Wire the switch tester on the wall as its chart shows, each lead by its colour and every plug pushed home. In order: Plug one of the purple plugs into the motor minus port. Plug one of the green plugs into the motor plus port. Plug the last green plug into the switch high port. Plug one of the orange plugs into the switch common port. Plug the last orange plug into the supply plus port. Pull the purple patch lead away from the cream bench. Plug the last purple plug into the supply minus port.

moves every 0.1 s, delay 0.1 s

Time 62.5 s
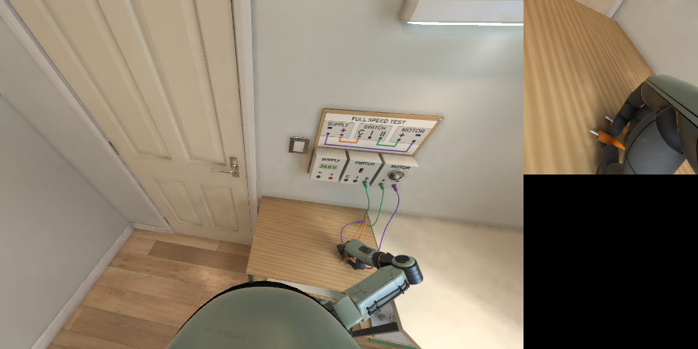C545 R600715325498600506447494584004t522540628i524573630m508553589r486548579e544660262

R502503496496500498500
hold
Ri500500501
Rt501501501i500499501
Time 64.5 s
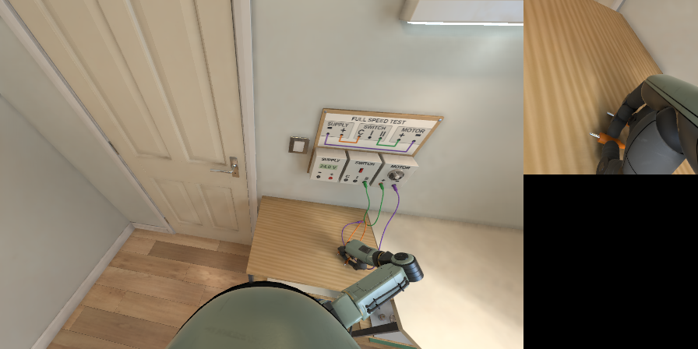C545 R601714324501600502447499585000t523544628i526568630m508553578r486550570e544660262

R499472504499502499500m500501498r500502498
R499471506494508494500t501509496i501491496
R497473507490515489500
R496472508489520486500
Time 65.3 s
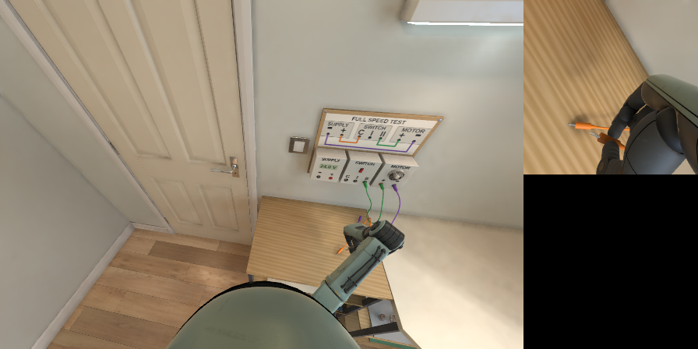C545 R600690329521595475496526596000t523544628i524568631m508554576r486552567e534663266

R497477512499531487500
R497479512502531487500
R497480512504531487500
R497481512505531486500
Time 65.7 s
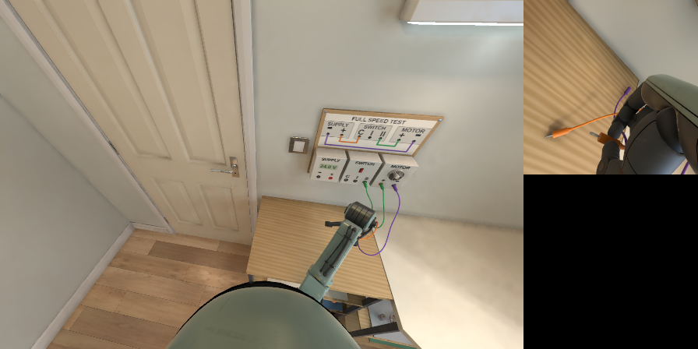C545 R599680333523591464546522586000t523544628i524568631m508554576r486552567e528663270

R496482512507530485500
R496482512509528484500
R496482513510526482500
R496483513511525480500
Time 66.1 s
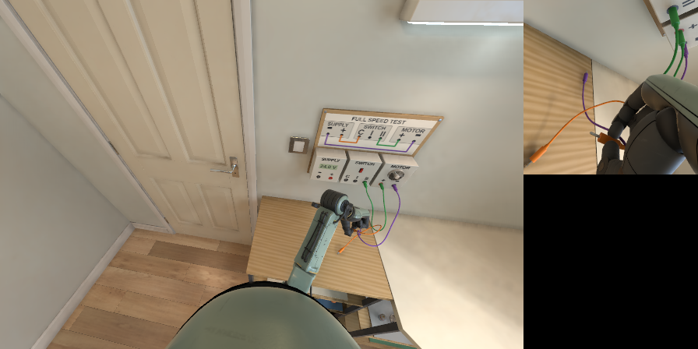C545 R597671339527589464581498558000t523544628i524568631m508554576r486552567e523663275

R496483514512524479500
R495484514513522477500
R495484515513519475500
R496485515512516473500
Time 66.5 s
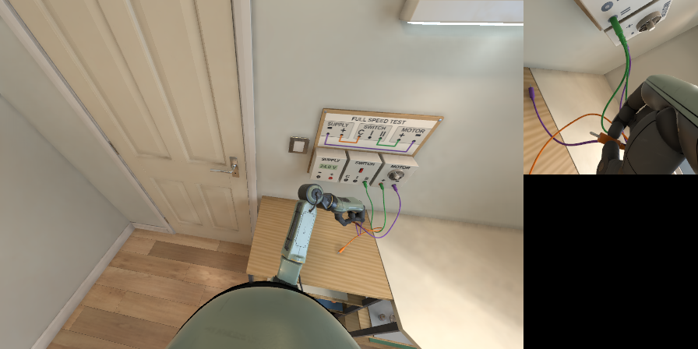C545 R596664345545584469589461523000t523544628i524568631m508554576r486552567e517663279

R496486516511513471500
R496487517510509469500
R497488517510505468500
R497488517509501467500
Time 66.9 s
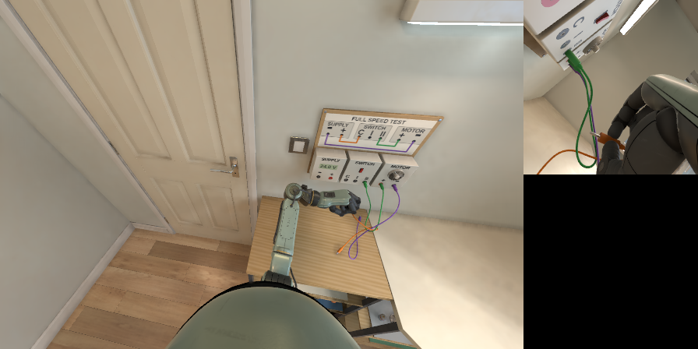C545 R595656353573562472565424499000t523544628i524568631m508554576r486552567e513662283

R498489517508497467500
R499490517506493469500
R500491517505491472500
R501492518504491478500
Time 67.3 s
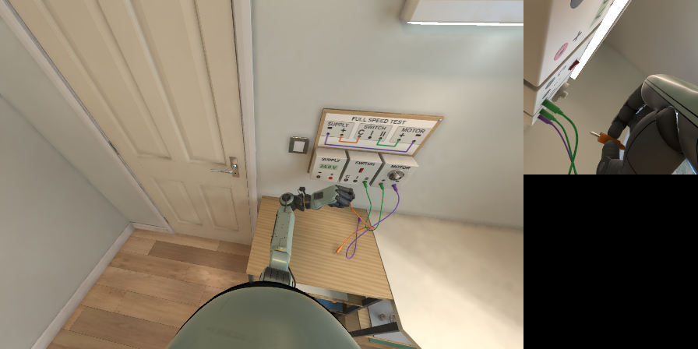C545 R595650361596524483523403491000t523544628i524568631m508554576r486552567e512661285

R502492520502493486500
R502494517501496493500
R501496508
R500499501
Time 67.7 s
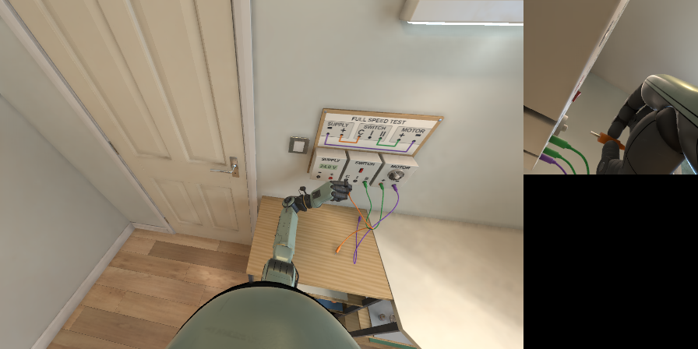C545 R596646369600506492505401489000t523544628i524568631m508554576r486552567e515658291

hold
hold
hold
hold
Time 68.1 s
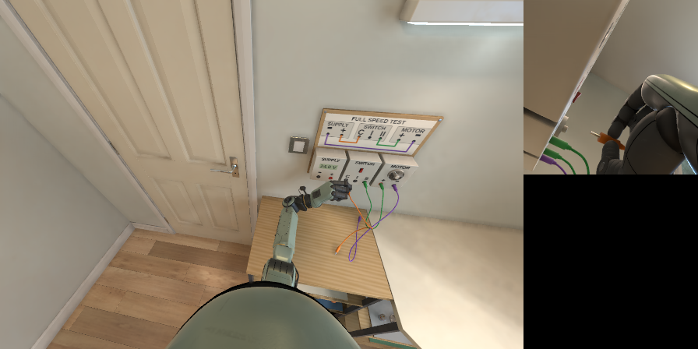C545 R596646369599506492505401489000t523544628i524568631m508554576r486552567e515657291

hold
hold
hold
hold
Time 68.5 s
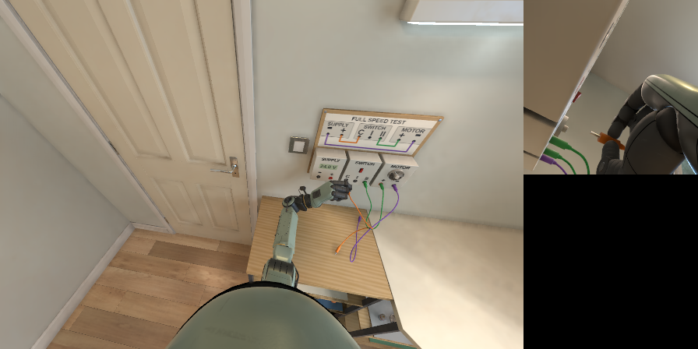C545 R596646369599506492505401489000t523544628i524568631m508554576r486552567e515657291

hold
hold
hold
R500500500500499500500
R502500503503496500500
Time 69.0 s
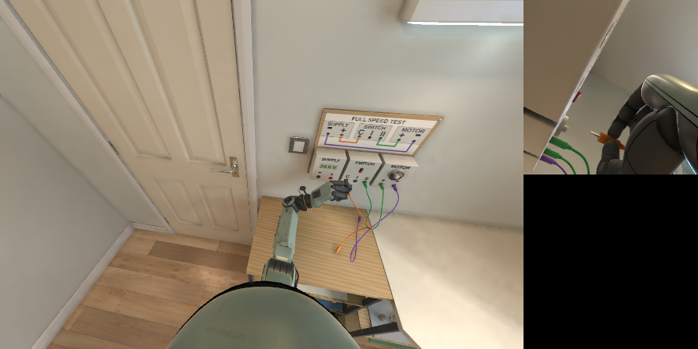C545 R596646369599506492505401489000t523544628i524568631m508554576r486552567e515657291

R503501506506493501500
R504501508506491501500
R504501507506492500500
R502501504504495500500
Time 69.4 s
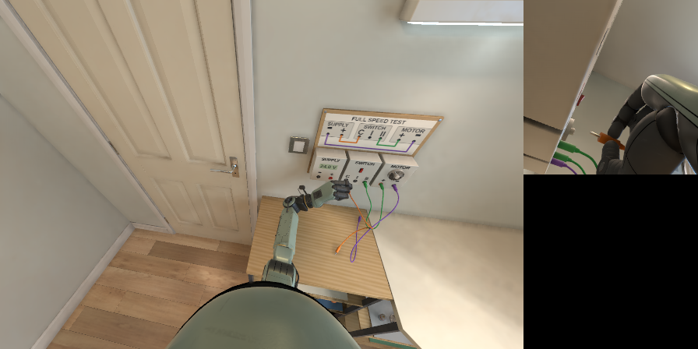C545 R597646372600507502507402483000t523544628i524568631m508554576r486552567e515658290

hold
hold
hold
hold
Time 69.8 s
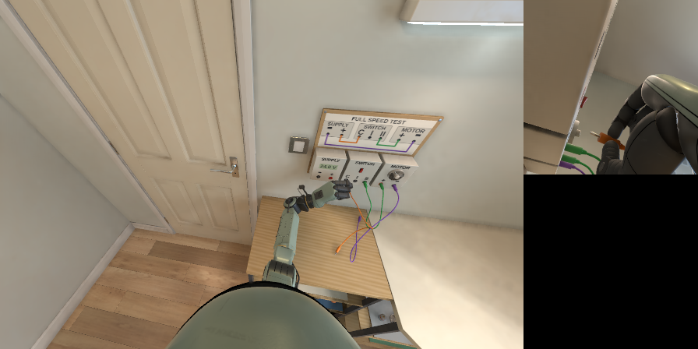C545 R598646373600507506508402480000t523544628i524568631m508554576r486552567e516658290

R501500506
R501500511501500500500
R501499512
R501499509500500500500
